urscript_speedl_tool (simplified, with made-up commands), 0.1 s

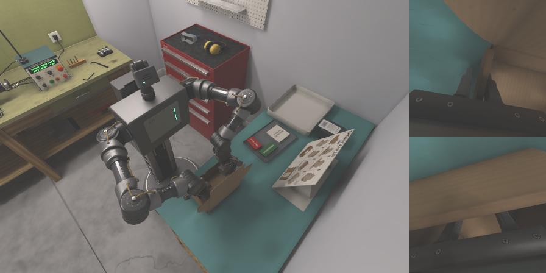R -16 1080 456, 27 94 22, -63 0 77, 60. L 131 1070 541, 35 89 -30, -74 7 -67, 23. Base. Camera 1098, -3 79 62, 100 3 0

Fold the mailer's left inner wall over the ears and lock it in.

right: speedl(in_tool([0.000, 0.000, 0.000, 0.00, 0.00, 0.00]), a=5)
right: rq_move(115)
left: speedl(in_tool([-0.028, 0.003, 0.036, -0.01, 0.02, -0.04]), a=5)
left: rq_move(192)
set_base([0.000, 0.000, 0.00])
